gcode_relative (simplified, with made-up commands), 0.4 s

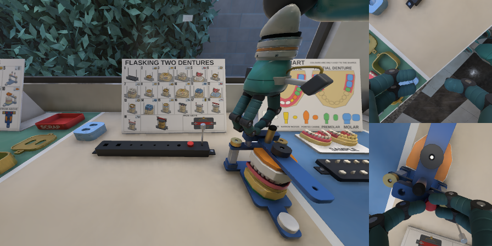R 439 -157 920, 0 -2 -100, -43 90 -1, 8, tips 0 -15 130, 12 6 130, -12 14 131. L 327 356 1039, 0 -1 -100, -74 -67 1, 39, tips 0 28 129, 12 -28 130, -12 -28 130. Base. Head 0 28. Camera 199 0 1069, 88 0 -47, 0 -100 0

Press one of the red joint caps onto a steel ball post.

T1 G91 G1 X0.3 Y-0.6 Z-4.2 A-0.3 B-0.3 C0.0 S0.0
T1 M100 (thumb) 0.0 3.0 -2.1
T1 M100 (index) 0.0 -3.0 -1.1
T1 M100 (middle) 0.0 -2.0 -1.3
